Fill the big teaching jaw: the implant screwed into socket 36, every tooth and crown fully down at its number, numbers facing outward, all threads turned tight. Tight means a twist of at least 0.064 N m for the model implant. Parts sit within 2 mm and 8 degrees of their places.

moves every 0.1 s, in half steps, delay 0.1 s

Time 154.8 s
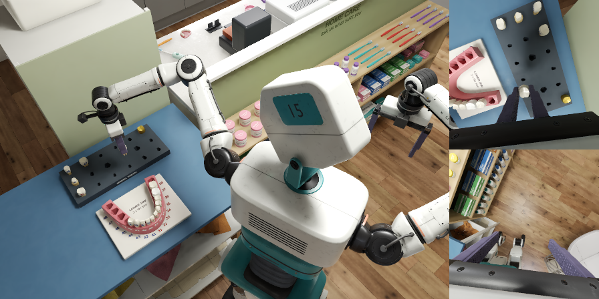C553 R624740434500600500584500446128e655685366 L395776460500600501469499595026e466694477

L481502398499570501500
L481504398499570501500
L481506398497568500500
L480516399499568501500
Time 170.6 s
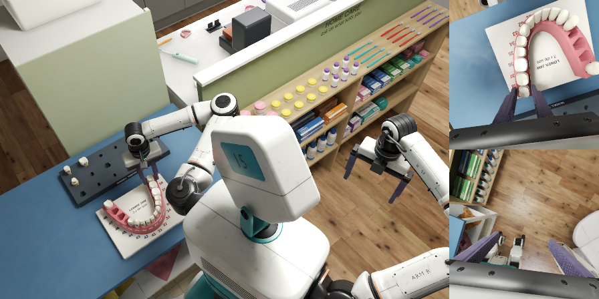C553 R599740395500600500579500439128e624685325 L421795442500600500410500455036e495715455

L499486502
L499470502
L500454500
L500450500500502500500
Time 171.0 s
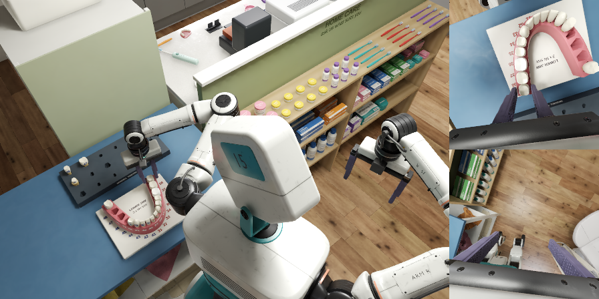C553 R599740395500600500579500439128e624685325 L421790442500600500410500455036e495713454

L494468501500504500500
L480486503500508500503
L460496507500518500500
L436500512500532500500
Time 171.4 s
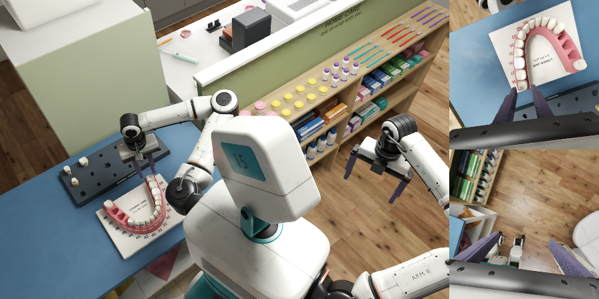C553 R599740395500600500579500439128e624685325 L419784443500600500409500459036e493710454

L410500517500544500500
L392500522500552500500
L383500523500558503500
L379500525500560503500
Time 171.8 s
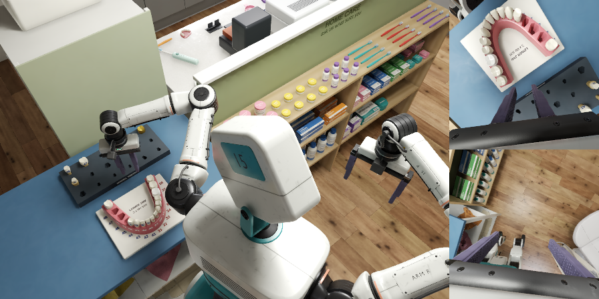C553 R599740395500600500579500439128e624685325 L398784447501600500400501494039e468708459

L378500524502560501500
L378500524502560501500
L376500525503560502500
L378500526503560502500
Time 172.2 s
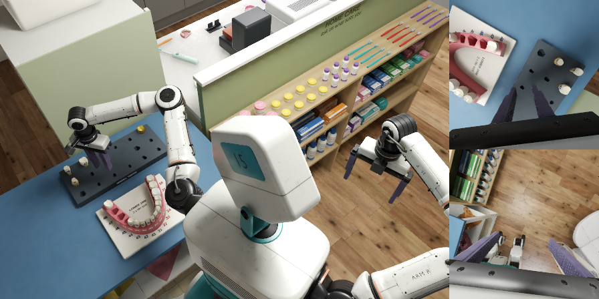C553 R599740395500600500579500439128e624685325 L372784452501600500408501538039e442709456

L380500523503558502500
L386504522502556504500
L400512520502550504500
L420520517503540502500
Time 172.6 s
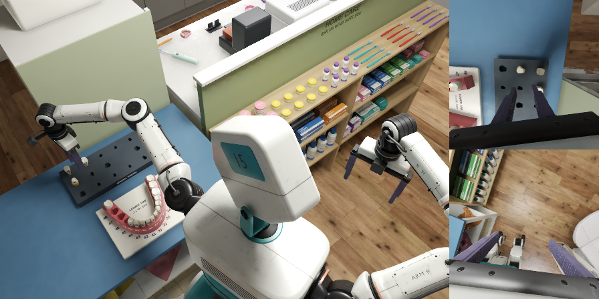C553 R599740395500600500579500439128e624685325 L349784456501600500429501570039e423713448

L445520514503526502500
L467514511503514502500
L487506508502506501500
L495502504502502501500
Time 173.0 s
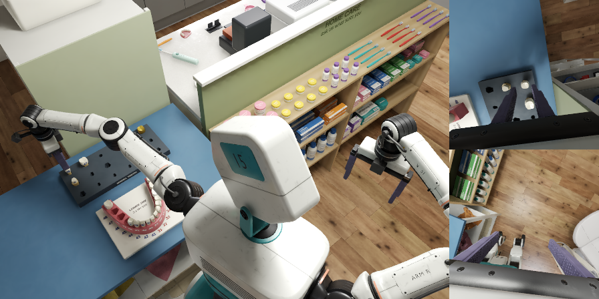C553 R599740395500600500579500439128e624685325 L336788459501600500446500584039e407722436

hold
hold
hold
L502512501500502500500
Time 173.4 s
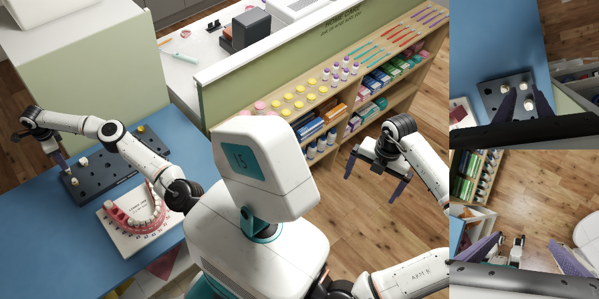C553 R599740395500600500579500439128e624685325 L336789459500600501446500584039e408721436

L501526498499504502500
L500536497
L500538500
L500532500
